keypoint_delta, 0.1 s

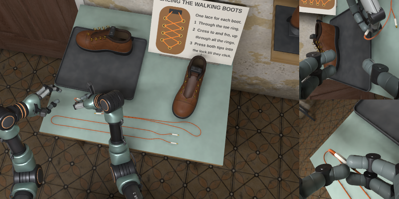R -280 1249 478, -64 71 28, 69 39 61, 0, tips 0 -8 129, 12 5 131, -12 3 130. L -362 1159 466, 57 58 58, -15 77 -62, 36, tips 0 27 146, 12 -26 146, -12 -26 146. Base. Camera 2144, 1 93 36, 100 -1 0

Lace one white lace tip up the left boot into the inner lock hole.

R500500500499500500499500500t500502498i500497498m500499499 L500500500500500500500500500t500501500i500500500m500500500 B500500500
